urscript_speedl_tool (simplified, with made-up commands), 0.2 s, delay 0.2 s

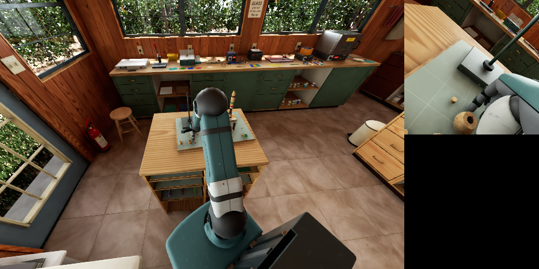R -67 697 675, -7 100 -1, -13 0 99, 29, tips 15 16 125, 15 77 126, 6 44 74. Base. Camera 723, 0 71 70, 100 0 0

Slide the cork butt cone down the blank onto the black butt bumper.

speedl(in_tool([0.002, -0.002, -0.003, -0.01, 0.01, -0.01]), a=5)
rq_move(210)
set_thumb([0.000, 0.014, 0.000])
set_index([0.000, -0.018, 0.001])
set_middle([0.000, 0.000, 0.000])
set_base([0.000, 0.000, 0.00])
